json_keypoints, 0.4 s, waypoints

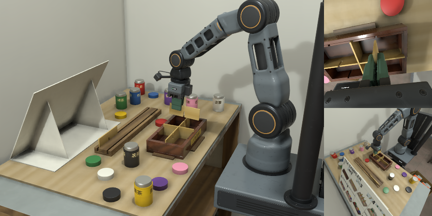R 426 -110 922, 8 0 -100, 0 -100 0, 3. Base. Camera -63 1099 1444, 39 -84 -38, -91 -41 0
{"arm": {"points": [415.7, -110.8, 1041.7, 425.7, -98.9, 922.1, 425.7, -122.1, 922.1]}, "base": [0.0, 0.0, 0.000]}

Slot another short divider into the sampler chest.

{"arm": {"points": [415.8, -110.8, 1022.7, 425.7, -100.4, 903.2, 425.8, -120.5, 903.1]}, "base": [0.1, 0.0, 0.000]}
